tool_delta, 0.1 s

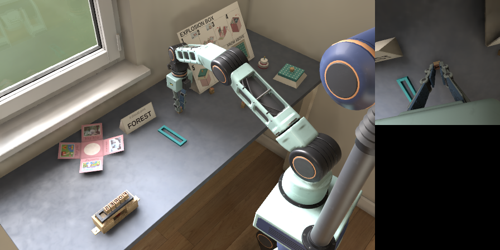R -33 1072 1174, 0 100 0, 70 0 71, 15. Base. Camera 1108, 0 71 70, 100 0 0

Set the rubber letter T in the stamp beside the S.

R500500492500500500485 B500500500
